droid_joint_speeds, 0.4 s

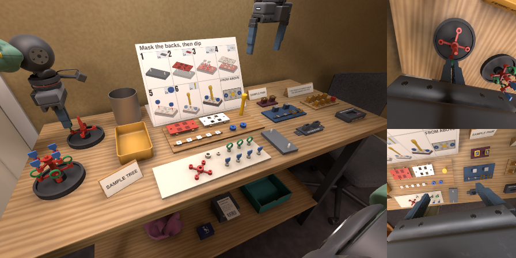R joints -2 112 22 110 -62 99 -153, 574 -546 266, 0 0 -100, 0 -100 0, 110. L joints 119 33 -114 105 -68 77 -31, 742 81 75, 0 0 -100, -100 8 0, 5. Torso joints 475. Camera 137 -46 391, 71 -39 -58, -48 -88 0

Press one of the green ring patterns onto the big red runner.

[0.00, 0.00, 0.00, 0.00, 0.00, 0.00, 0.00, 0.00, -0.01, 0.00, 0.01, -0.01, -0.01, 0.00, -0.05, 1.00, 0.000]
